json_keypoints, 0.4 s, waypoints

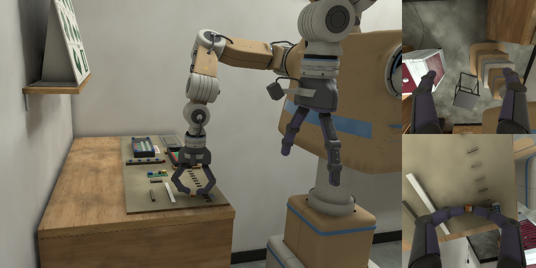R 391 -100 15, 0 0 -100, -93 37 0, 16, tips 0 -17 130, 0 16 131. L 279 255 232, 0 0 -100, 0 -100 0, 126, tips 0 75 146, 0 -74 147. Base. Camera 611 721 413, -27 -93 -25, -96 26 4
{"right": {"points": [391.4, -99.9, 135.2, 407.9, -107.0, 15.2, 374.5, -93.7, 15.2], "thumb": [0.0, -16.6, 129.8], "index": [0.0, 15.8, 130.7]}, "left": {"points": [279.7, 254.6, 352.5, 279.5, 181.6, 232.4, 279.4, 327.7, 232.5], "thumb": [0.0, 74.6, 146.0], "index": [0.0, -74.1, 146.5]}, "base": [0.0, 0.0, 0.000]}

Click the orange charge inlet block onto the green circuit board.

{"right": {"points": [391.5, -100.0, 131.1, 403.5, -105.2, 11.1, 379.5, -95.6, 11.1], "thumb": [0.0, -11.6, 129.8], "index": [0.0, 10.8, 130.7]}, "left": {"points": [279.8, 253.6, 352.6, 279.6, 180.8, 232.5, 279.5, 326.9, 232.8]}, "base": [0.0, 0.2, -0.001]}
